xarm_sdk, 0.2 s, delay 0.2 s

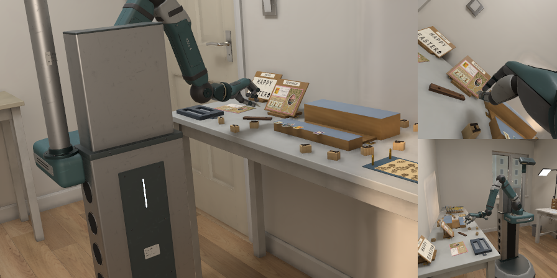R 78 -563 886, 0 -67 -74, 1 -74 67, 0, tips 15 37 124, 16 57 125, 7 44 74. Base. Camera -1338 522 1283, 81 -51 -28, -55 -83 -8
arm.set_servo_cartesian([77.6, -562.6, 886.3, 137.6, 0.3, 0.3])
arm.set_gripper_position(0)
arm.move_thumb(15.2, 36.9, 124.4)
arm.move_index(16.0, 56.7, 125.4)
arm.move_middle(6.5, 43.9, 74.4)
base.move(0.0, 0.0, 0.0)

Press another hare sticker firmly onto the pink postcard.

arm.set_servo_cartesian([77.3, -562.6, 886.3, 137.6, 0.2, 0.2])
arm.move_thumb(15.1, 36.1, 124.3)
arm.move_index(15.8, 56.9, 125.3)
arm.move_middle(6.3, 43.5, 74.1)
base.move(117.4, 0.0, 0.1)
